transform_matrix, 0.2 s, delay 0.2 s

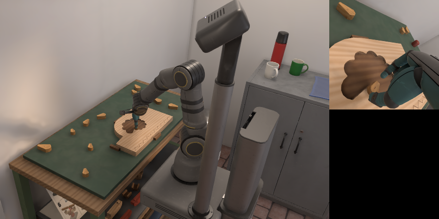R 407 -135 71, 0 0 -100, 58 -82 0, 20, tips 12 17 104, 12 62 106, 5 37 58. Base. Camera -278 924 948, 38 -76 -53, -87 -49 7
matrix: 0.816 0.578 0.005 0.407 0.578 -0.816 -0.003 -0.135 0.002 0.005 -1.000 0.071; gripper: 0.020; thumb: 0.012 0.017 0.104; index: 0.012 0.062 0.106; middle: 0.005 0.037 0.058
base: 0.000 0.000 0.000

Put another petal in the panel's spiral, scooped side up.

matrix: 0.754 0.656 0.033 0.472 0.655 -0.755 0.023 -0.087 0.041 0.004 -0.999 0.093; gripper: 0.026; thumb: 0.012 0.013 0.104; index: 0.012 0.066 0.106; middle: 0.005 0.037 0.062
